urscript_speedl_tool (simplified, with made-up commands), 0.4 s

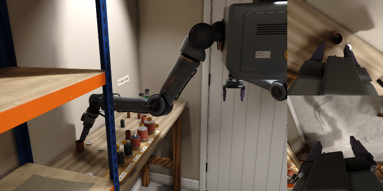R 533 487 1556, 0 100 0, 99 0 -13, 94. L -338 580 1299, -41 91 0, 1 0 100, 62. Base. Camera 668, -1 27 96, 100 4 0

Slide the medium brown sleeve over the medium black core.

right: speedl(in_tool([0.000, 0.000, 0.000, 0.00, 0.00, 0.00]), a=5)
right: rq_move(0)
left: speedl(in_tool([0.060, 0.009, 0.034, -0.04, 0.04, 0.07]), a=5)
left: rq_move(86)
set_base([0.000, 0.000, 0.000])
